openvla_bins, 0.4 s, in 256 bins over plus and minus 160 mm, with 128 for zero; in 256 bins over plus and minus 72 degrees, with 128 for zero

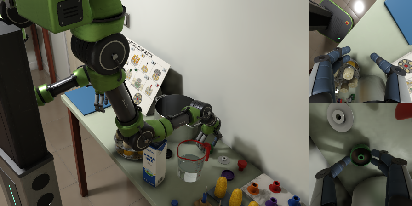R 248 197 1501, -3 82 57, -90 22 -37, 47, tips 0 -32 145, 12 33 147, -12 31 147. L -242 13 1538, -3 82 58, 24 -55 80, 48, tips 0 33 145, 12 -32 146, -12 -32 147. Base. Camera 1902, 3 -82 -57

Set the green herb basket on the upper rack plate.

129 90 101 128 128 128 64 128 129 128 128 127 128 128 127 128 128 128 128 128 128 128 97 128 128 128 128 128 128 128 128 128 128 128 128
